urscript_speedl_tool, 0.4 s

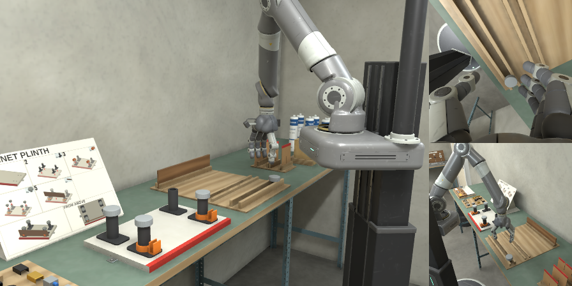R 214 382 1611, 0 100 0, -36 0 93, 88, tips 0 -57 176, 30 54 178, 0 55 178, -30 54 178. Base. Camera 535, 0 20 98, 100 -1 0

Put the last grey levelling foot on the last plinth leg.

speedl(in_tool([-0.164, 0.096, 0.061, -0.01, 0.00, -1.26]), a=5)
rq_move(107)
set_thumb([0.000, 0.000, 0.000])
set_index([0.000, 0.000, 0.000])
set_middle([0.000, 0.000, 0.000])
set_ring([0.000, 0.000, 0.000])
set_base([0.000, 0.000, 0.000])
